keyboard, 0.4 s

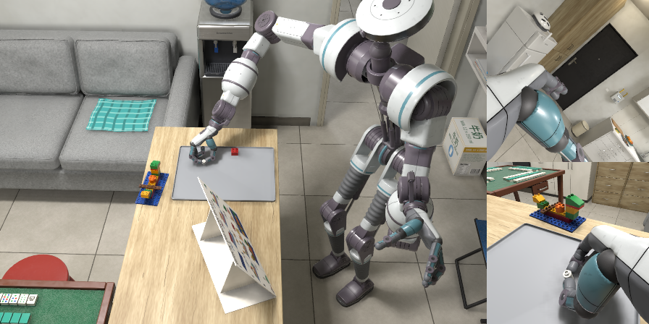R -172 1602 1699, 9 86 -50, -98 1 -17, 1, tips 24 43 133, 27 73 135, 9 56 79. L 416 1092 795, -71 16 -69, -70 0 72, 119, tips 21 14 152, 30 -130 154, 6 -130 154. Base. Camera 1616, 0 68 73, 100 0 0

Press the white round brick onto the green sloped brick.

R> d1 f1 s2 k12 l2 x1 thumb 0 -1 1 index 0 1 0
